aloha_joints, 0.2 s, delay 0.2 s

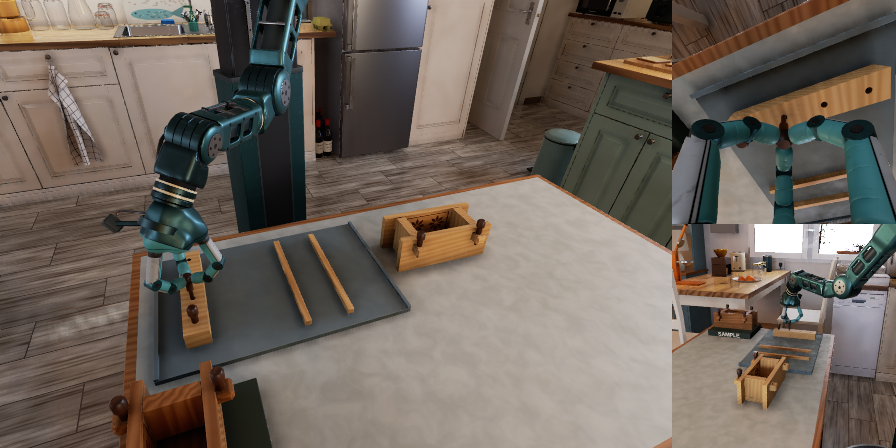R joints 54 32 66 -11 -59 -163, 383 -451 80, 0 0 -100, -36 93 -1, 12, tips 0 -14 135, 12 7 136, -12 7 136. Torso joints 729. Base. Camera 899 -566 534, -62 53 -57, 64 77 2
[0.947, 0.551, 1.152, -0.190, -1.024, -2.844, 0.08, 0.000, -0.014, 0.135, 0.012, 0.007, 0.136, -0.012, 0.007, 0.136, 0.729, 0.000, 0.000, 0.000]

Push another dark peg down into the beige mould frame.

[0.850, 0.304, 1.651, -0.196, -1.064, -2.848, 0.00, 0.000, 0.002, 0.123, -0.010, -0.005, 0.115, 0.010, -0.006, 0.114, 0.729, 0.000, 0.000, 0.000]
